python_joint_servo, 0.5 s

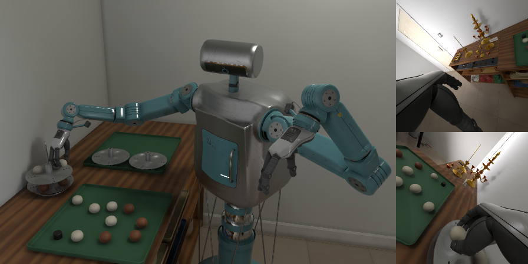R joints 54 52 -16 59 75 -77 -45, 572 -499 133, 0 1 -100, 86 50 0, 31, tips 15 23 124, 22 70 125, 4 69 125. L joints 23 82 38 119 91 -107 25, 359 440 401, 0 0 -100, -100 0 0, 96, tips 15 12 123, 21 -106 124, 4 -106 125. Torso joints 279. Base. Camera 1013 895 841, -60 -70 -38, -77 64 2
right.servo_j([0.939, 0.906, -0.283, 1.032, 1.314, -1.345, -0.790])
right.gripper.move(0.031)
right.move_thumb(0.015, 0.023, 0.124)
right.move_index(0.022, 0.070, 0.125)
right.move_middle(0.004, 0.069, 0.125)
left.servo_j([0.408, 1.423, 0.664, 2.080, 1.583, -1.874, 0.436])
left.gripper.move(0.096)
left.move_thumb(0.015, 0.012, 0.123)
left.move_index(0.021, -0.106, 0.124)
left.move_middle(0.004, -0.106, 0.125)
torso.move(0.279)
base.move(0.000, 0.000, 0.000)

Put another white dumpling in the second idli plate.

right.servo_j([0.990, 0.879, -0.303, 0.949, 1.287, -1.332, -0.833])
right.gripper.move(0.016)
right.move_thumb(0.015, 0.028, 0.123)
right.move_index(0.021, 0.067, 0.125)
right.move_middle(0.004, 0.068, 0.125)
